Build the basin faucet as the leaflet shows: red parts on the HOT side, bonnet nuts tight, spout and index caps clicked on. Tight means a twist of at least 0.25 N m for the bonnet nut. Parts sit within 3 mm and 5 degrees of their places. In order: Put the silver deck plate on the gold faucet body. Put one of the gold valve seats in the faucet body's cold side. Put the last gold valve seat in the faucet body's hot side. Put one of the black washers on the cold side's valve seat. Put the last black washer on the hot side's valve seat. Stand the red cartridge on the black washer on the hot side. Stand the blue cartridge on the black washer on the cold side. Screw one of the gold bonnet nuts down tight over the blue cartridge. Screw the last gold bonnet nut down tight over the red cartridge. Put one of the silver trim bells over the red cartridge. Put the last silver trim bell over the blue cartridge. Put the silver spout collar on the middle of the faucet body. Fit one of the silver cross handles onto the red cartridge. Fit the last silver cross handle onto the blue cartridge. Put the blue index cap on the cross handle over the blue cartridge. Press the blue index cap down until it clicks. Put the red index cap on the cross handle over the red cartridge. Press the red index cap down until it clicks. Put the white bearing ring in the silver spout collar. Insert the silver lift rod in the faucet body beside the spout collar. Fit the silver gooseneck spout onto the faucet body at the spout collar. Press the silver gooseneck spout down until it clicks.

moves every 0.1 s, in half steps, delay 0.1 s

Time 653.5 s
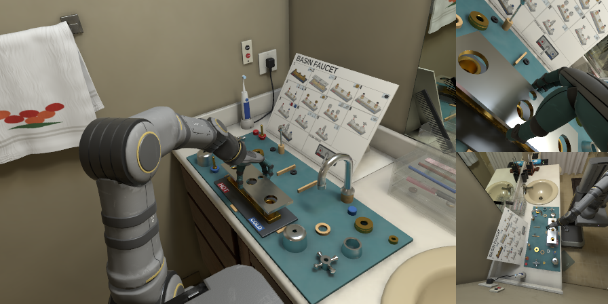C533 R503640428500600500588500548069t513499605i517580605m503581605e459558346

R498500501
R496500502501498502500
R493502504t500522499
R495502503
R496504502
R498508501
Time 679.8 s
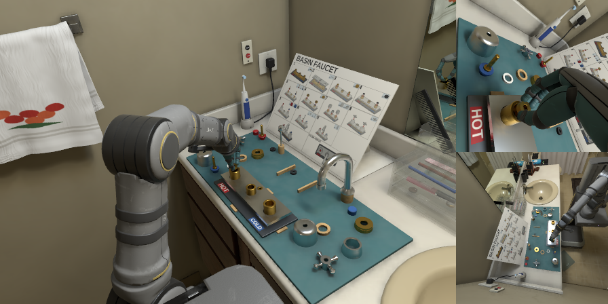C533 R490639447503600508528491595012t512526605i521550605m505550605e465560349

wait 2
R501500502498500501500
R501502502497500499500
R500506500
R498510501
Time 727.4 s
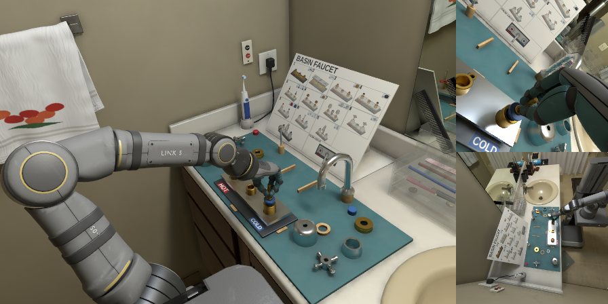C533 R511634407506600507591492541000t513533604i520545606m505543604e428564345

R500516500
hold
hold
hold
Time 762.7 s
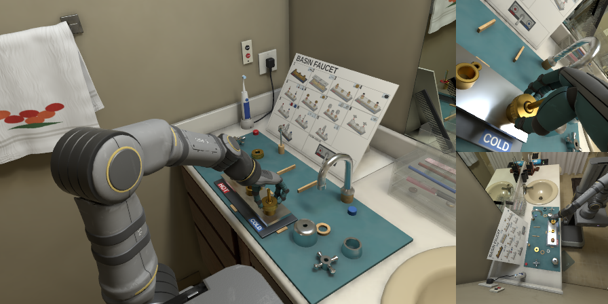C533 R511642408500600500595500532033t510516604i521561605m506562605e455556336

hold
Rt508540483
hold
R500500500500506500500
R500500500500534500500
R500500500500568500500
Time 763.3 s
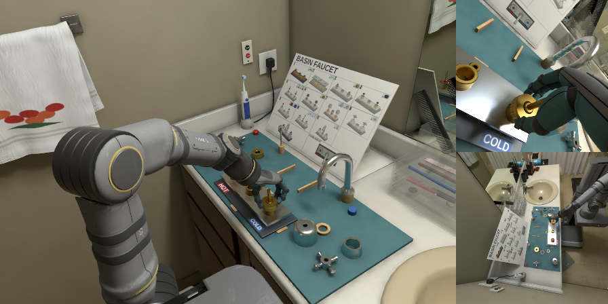C533 R512642408500600500595500530033t510516604i521561605m506562605e456556336

R503500501498596501500
R503500501499604498500t512539483i496480493m498479492
R502500499499580498500
R502498499499550498500t519539483m497479491
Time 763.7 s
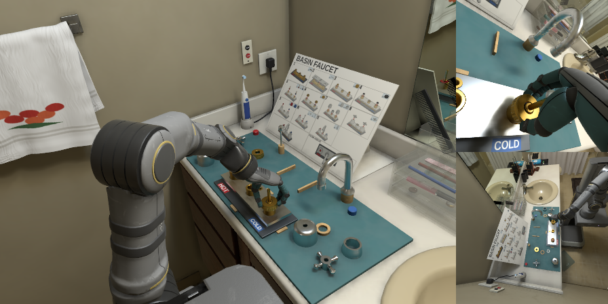C533 R512642408500600501598501481031t501517603i521559605m508562605e468559342

R500500500500496500500t522539483
hold
Rt524540482
hold
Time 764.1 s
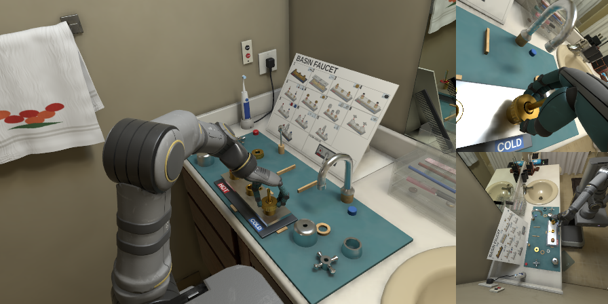C533 R512642408500600501598500482032t503517604i521560605m506562605e468559342

hold
R499498503t517536486i497483495m498482493
Rt510516498i498493499m499492498
Rt500499500i500501500m501500500
R499498503t500499500m500501500
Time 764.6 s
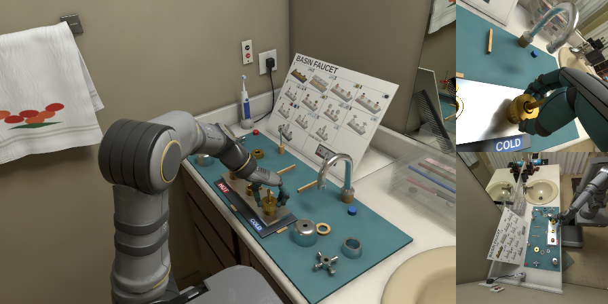C533 R512642407500600501599501484033t504516604i522560605m506562605e467558342

Rt501499500i500502500m500501500
Rt502499500i500502500m500502500
Rt502496500i500504500m500504500
Rt506490500i499509500m500510499
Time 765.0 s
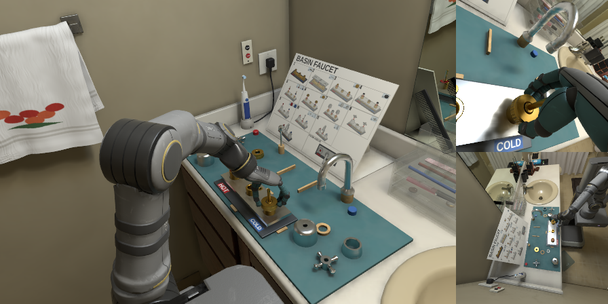C533 R512642408500600501599501483039t504513604i522563605m506565606e467558342

Rt507492500m499508499
Rt506497501i499504500m499503500
R499494503t504499500i499503500m499501500
R500472509500494500500
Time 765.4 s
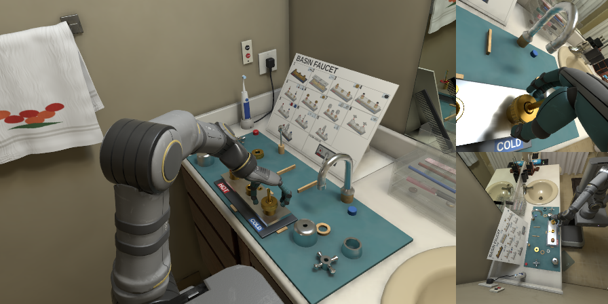C533 R512642408500600501599501483054t511506604i521571605m506573605e467558342

R499446523500484500500t501500500
R497436558501470497500
R496442595501458497500
R494466625500450496500t501500500m500499500
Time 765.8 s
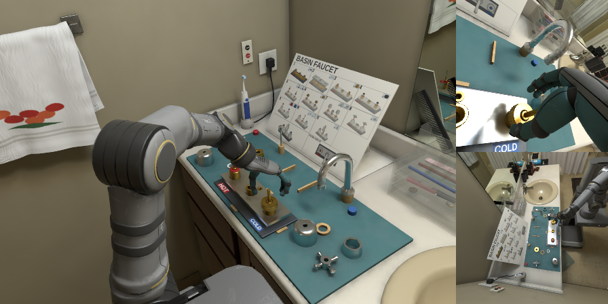C533 R512635412500600501600500492055t512506604i520572605m505573605e465558341

R494488642502444495500
R494510646502438495500e577542563
R492524647503434496500
R493534644503432496500
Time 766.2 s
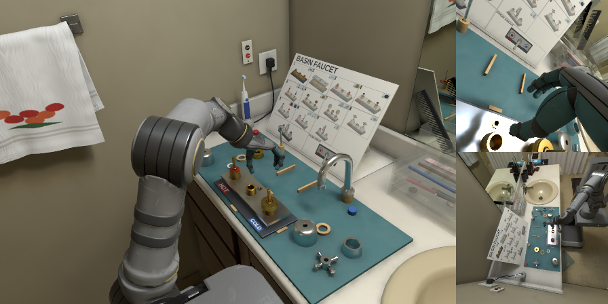C533 R511632433502600501598498521054t513506604i520573605m505572605e474562348

R493538644504432495500
R493540644504434495500
R493542644504436495500
R494544646504440495500e539594586
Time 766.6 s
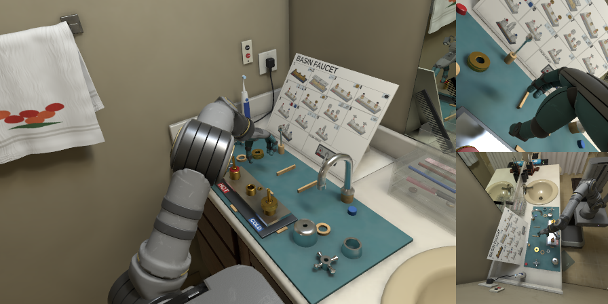C533 R510638455503600503584496554054t513506604i520573605m505572605e484571360

R492542642503444496500e529604589
R495538627503454496500e515604583
R496532604503464496500
R497524567
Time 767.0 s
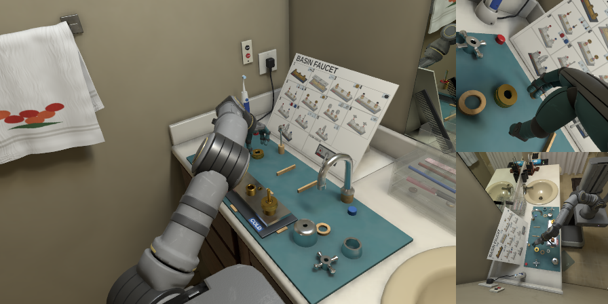C533 R509644476503600504566495575054t513506604i520573605m505572605e489585373

R497514538
hold
hold
hold
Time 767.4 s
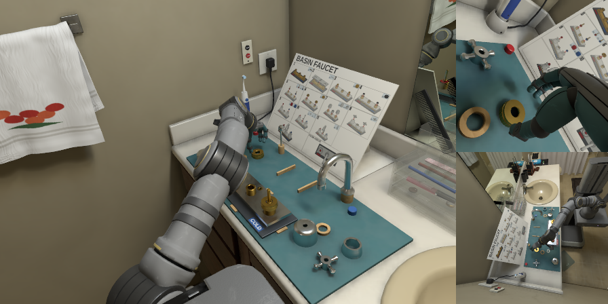C533 R509646482504600505560493579054t513506604i520573605m505572605e488593379

R500498500
hold
hold
hold
R499498498
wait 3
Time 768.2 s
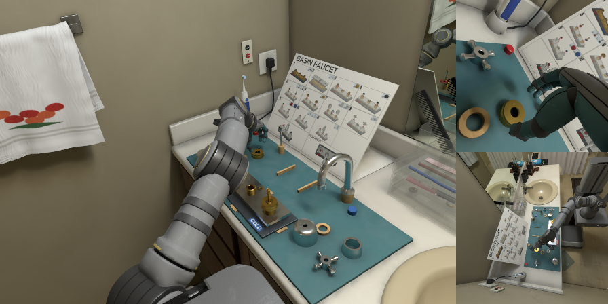C533 R509646482504600506560493579054t513506604i520573605m505572605e488593379

hold
R501516502500498500500
R501530502
R501540502
R500538500
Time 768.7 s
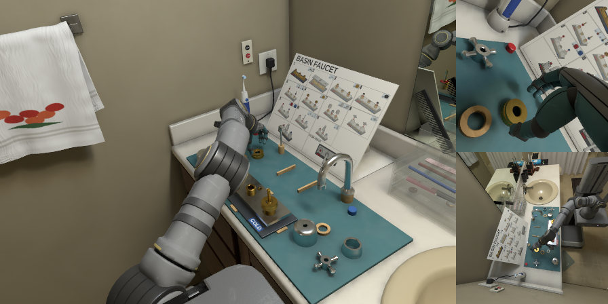C533 R509648482504600506560493580054t513506604i520573605m505572605e488594379

R500530500
R498522501
R498514501
hold
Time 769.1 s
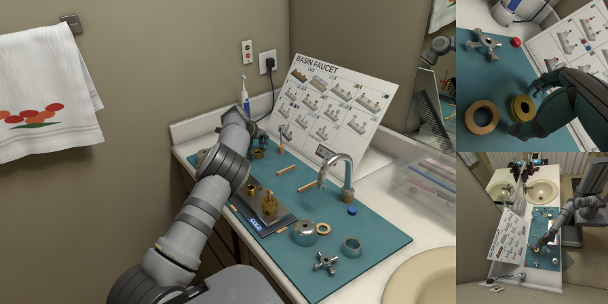C533 R509653482504600506560493580054t513506604i520573605m505572605e488595380

hold
R500500500
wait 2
Rt500506500i500495500m500495500
hold
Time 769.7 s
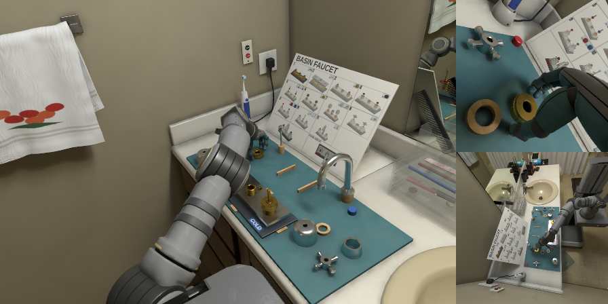C533 R509654482504600506560493580052t513507604i520572605m505571605e488595380

Rt500506500i500495500m500495500
Rt500505500i500495500m500495500
Rt500504500i500495500m500495500
Rt500504500i500495500m500495500
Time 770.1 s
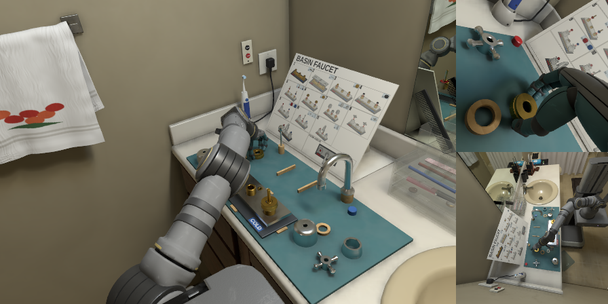C533 R509654482504600506560493580040t513513604i520566605m505565605e488595380

Rt500499500i500495500m500495500
Rt500503500i500498500m500499500
Rt500511499i499497499m500497499
Rt501518497i499495499m500495498
R498486496500498500500i499493499m500494498
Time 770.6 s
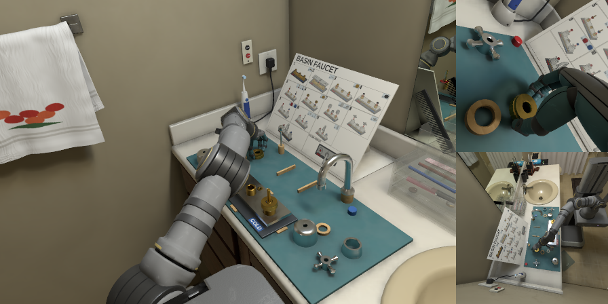C533 R509654482504600506560493580037t513513604i520563605m505563605e488595380

R494462489500492500500t501517497i499491499m500491498
R487434475500484500500
R476414454500472500500i499491498e524436439
R466400436500462500500e530426416
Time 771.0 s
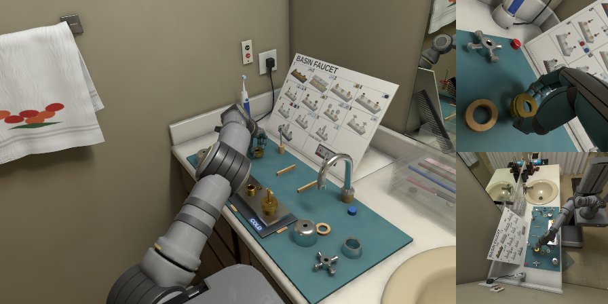C533 R508650481504600506557493582035t513515604i520563606m505563605e489593378

R460398424500454500500e532426403
R454398418500448500500e530434398
R452400414498444501500e528446399
R450404411498444501500e526458400
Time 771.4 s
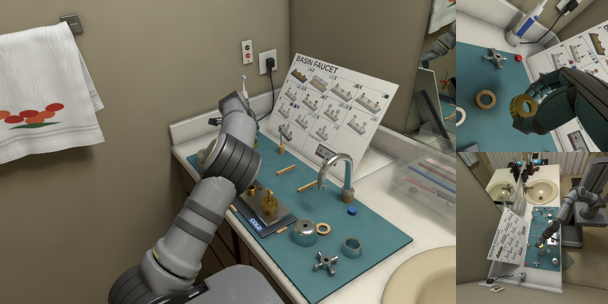C533 R503635471502600507539493592035t513515605i520562605m505563605e493581365

R448408407498444501500e527468402
R448436406500446500500e529482405
R450482406500448500500
R459532422500456500500
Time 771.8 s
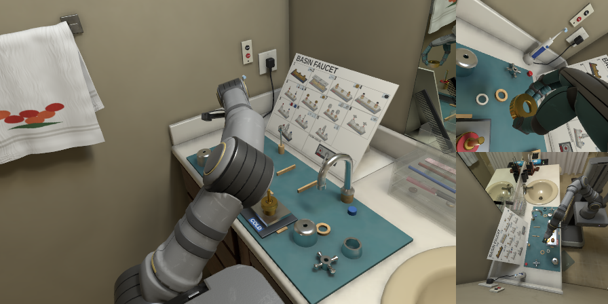C533 R495621455500600507507493599035t513515605i520562605m505562605e499575346

R472572447498464501500
R483590473498476501500
R492588489
R496568497
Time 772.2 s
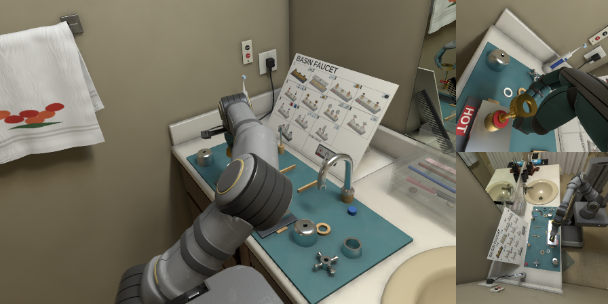C533 R491628447499600507490493599035t513515605i520562605m505563605e502578341

R497542499
hold
hold
hold
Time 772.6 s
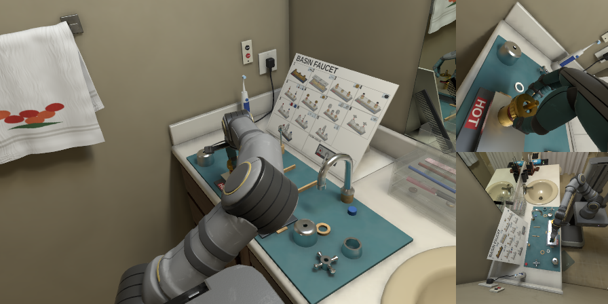C533 R490637447499600506487494599035t513515605i520562605m505562605e504579341

hold
hold
hold
hold
R499500503
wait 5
R497502499499500498500
R499504498498500496500
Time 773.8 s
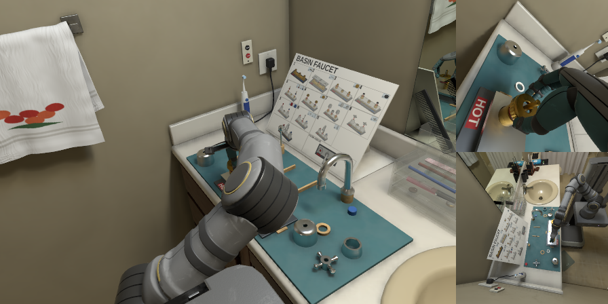C533 R490637447499600506487494599035t513515605i520562605m505562605e504579342

R499506498
R500508500
R498512501
R498514501
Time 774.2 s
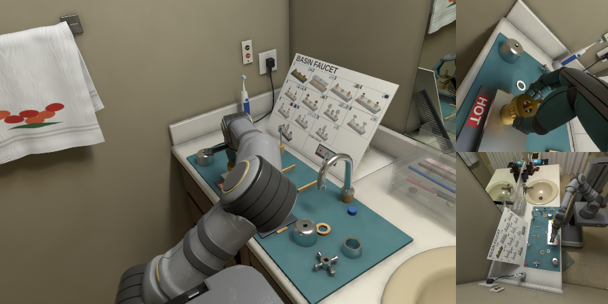C533 R490638447500600506487494599035t513515605i520562605m505562605e503579342

R498514501
Rt502517496i500492499
hold
hold
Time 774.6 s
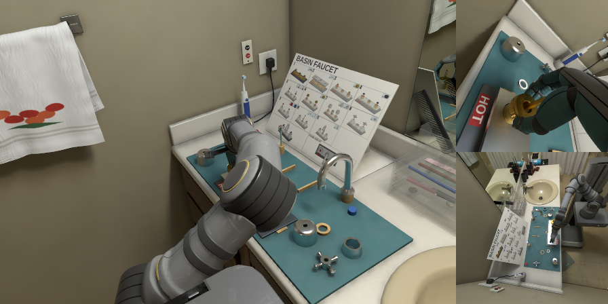C533 R490640447500600506487494599035t513515604i521562605m505562605e503579342

R498504501500522500500e472472503
R498506501498550501500t502525493i498489497m499488496
R496508502497590499500t503528492i498487497m499487495e369404531
R498506501497622499500t503529491i498486497m499486495e343408550
R501502502499644498500m500486496
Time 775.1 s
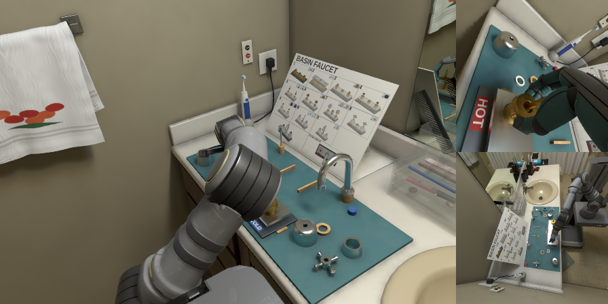C533 R490641447501600504507495600034t512515604i520561605m505562605e496572344

R502500504504658498500
R505498504505664497500t505527492e442518596
R504500503504662495500
R501500502502624495500
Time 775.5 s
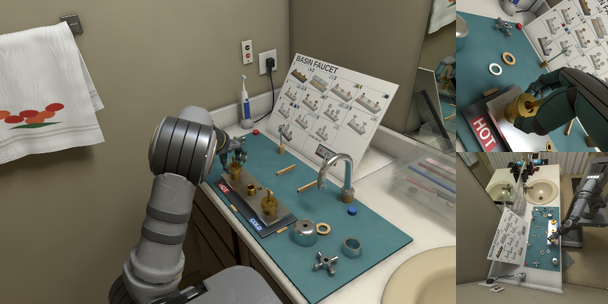C533 R490641447503600501574497567034t512516604i521561605m505562605e477565354

R500502500500578496500
hold
hold
hold
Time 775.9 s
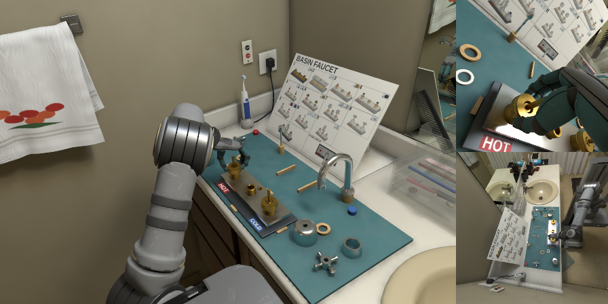C533 R490641447505600500598495520034t513515604i520561605m505562605e475571365

hold
R502502499500500504500t503524494i498490498m500489497
R504500503501498511500t501509498i499496499m500496499
R514500522501492511500t500499500i500501500m500501500
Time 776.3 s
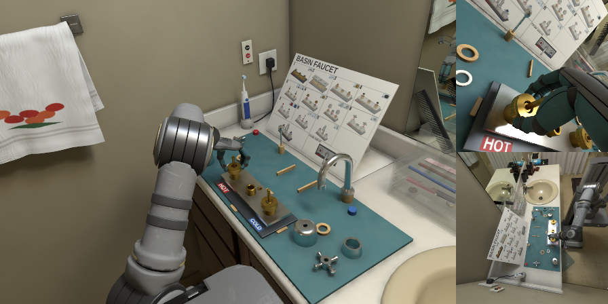C533 R490641447505600500598495518034t513515604i520561605m505562605e475571366

R527500542499484507500t500499500m500501500
R543500552500478504500t501500500i500502500m500502500
R561500542500476500500t501501500i500503500m500503500e531522511
R568500518500474500500t500501500i500506500m500505500
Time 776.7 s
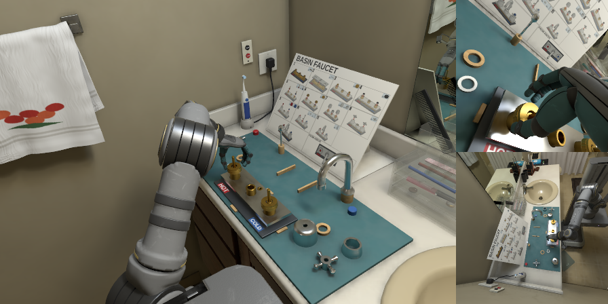C533 R492641451500600500597500524043t513507605i520562605m505563605e478573367

R569502493500474500500t498498500i500510500m500510500
R549500469500472500500t494496500i500511500m500511500
R529500453500472500500m500507500
R495502448499472498500t484495500
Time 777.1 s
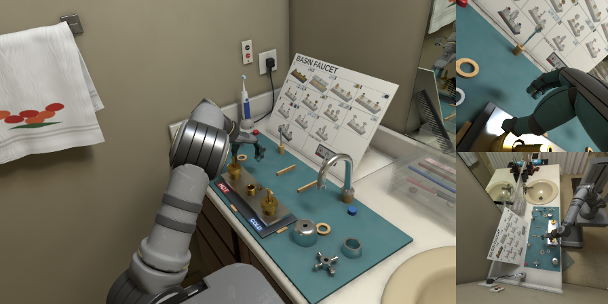C533 R502641453499600500593500538053t525508605i520574606m505574605e482572363

R462502459500470500500t486490499m500501500
R438502485500470500500t488487498
R431500512500472500500t495486498
R444500539500472500500t500489499e505512518
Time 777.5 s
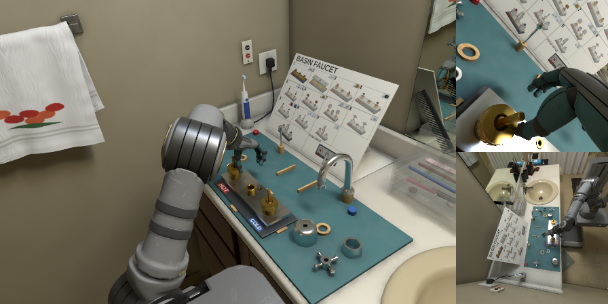C533 R500641447500600500587500550056t506507604i520576605m505575605e480568357

R465500557500474500500t504494500
R495500564500474500500t506499500
R520500559500474500500t507503501
R545500542500474500500t507507501
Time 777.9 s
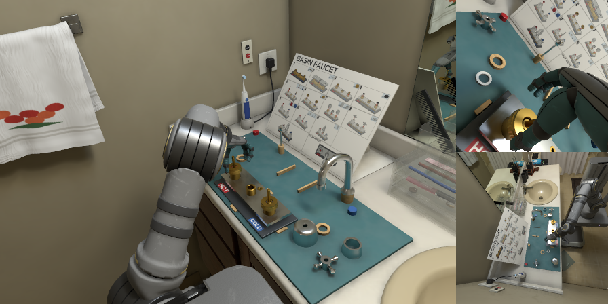C533 R492641454500600500578500563071t509492603i520576605m505576605e482571362

R559500516500474500500t502509501
R553502485502472499500t497510501
R540502461502472499500t492509500
R514502445499472498500t487505500
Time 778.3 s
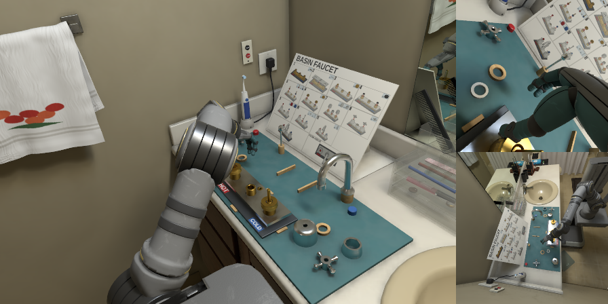C533 R499641458499600500569500573058t525505604i520576605m505576605e486572360

R483502443500472500500t486497500e497470443
R453504459499472498500t489491500e492476459
R436502482500472500500t494488500
R432502513500472500500t499487500
